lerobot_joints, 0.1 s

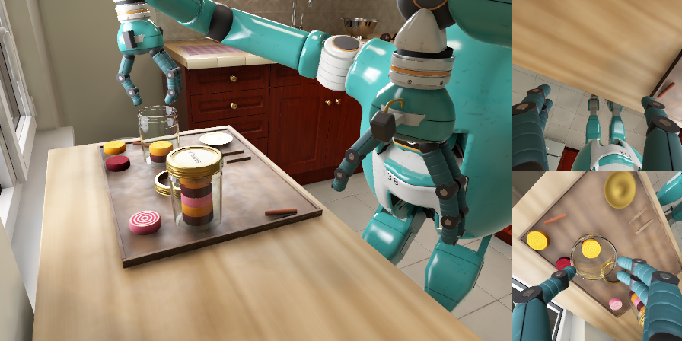R joints 102 95 -51 86 109 -112 -100, 475 -429 157, -8 12 -99, -54 83 14, 59, tips 0 -39 145, 12 38 146, -12 37 146. L joints 127 59 -70 105 -71 98 -13, 462 91 130, 0 0 -100, 0 -100 0, 126, tips 0 75 145, 12 -74 147, -12 -74 147. Torso joints 371. Base. Camera 857 243 363, -64 -63 -45, -71 71 2
{"right_j1.pos": 101.9, "right_j2.pos": 95.2, "right_j3.pos": -50.7, "right_j4.pos": 85.6, "right_j5.pos": 109.2, "right_j6.pos": -112.0, "right_j7.pos": -100.4, "right_grip.pos": 47, "right_thumb_x.pos": 0.0, "right_thumb_y.pos": -38.9, "right_thumb_z.pos": 145.2, "right_index_x.pos": 11.5, "right_index_y.pos": 37.8, "right_index_z.pos": 146.4, "right_middle_x.pos": -11.5, "right_middle_y.pos": 37.5, "right_middle_z.pos": 146.1, "left_j1.pos": 126.8, "left_j2.pos": 58.9, "left_j3.pos": -70.4, "left_j4.pos": 104.9, "left_j5.pos": -70.9, "left_j6.pos": 98.3, "left_j7.pos": -13.4, "left_grip.pos": 100, "left_thumb_x.pos": 0.0, "left_thumb_y.pos": 75.1, "left_thumb_z.pos": 145.4, "left_index_x.pos": 11.5, "left_index_y.pos": -74.0, "left_index_z.pos": 146.6, "left_middle_x.pos": -11.5, "left_middle_y.pos": -74.0, "left_middle_z.pos": 146.6, "t1.pos": 370.9, "forward.pos": 0.0, "left.pos": 0.0, "turn_left.pos": 0.0}

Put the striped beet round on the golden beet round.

{"right_j1.pos": 103.4, "right_j2.pos": 94.0, "right_j3.pos": -50.3, "right_j4.pos": 85.5, "right_j5.pos": 108.8, "right_j6.pos": -111.8, "right_j7.pos": -88.4, "right_grip.pos": 48, "right_thumb_x.pos": 0.0, "right_thumb_y.pos": -39.7, "right_thumb_z.pos": 145.2, "right_index_x.pos": 11.5, "right_index_y.pos": 38.2, "right_index_z.pos": 146.4, "right_middle_x.pos": -11.5, "right_middle_y.pos": 38.4, "right_middle_z.pos": 146.1, "left_j1.pos": 126.8, "left_j2.pos": 58.9, "left_j3.pos": -70.3, "left_j4.pos": 104.9, "left_j5.pos": -70.9, "left_j6.pos": 98.3, "left_j7.pos": -13.4, "left_grip.pos": 100, "left_thumb_x.pos": 0.0, "left_thumb_y.pos": 75.1, "left_thumb_z.pos": 145.4, "left_index_x.pos": 11.5, "left_index_y.pos": -74.0, "left_index_z.pos": 146.6, "left_middle_x.pos": -11.5, "left_middle_y.pos": -74.0, "left_middle_z.pos": 146.6, "t1.pos": 370.9, "forward.pos": 0.0, "left.pos": 0.1, "turn_left.pos": 0.0}
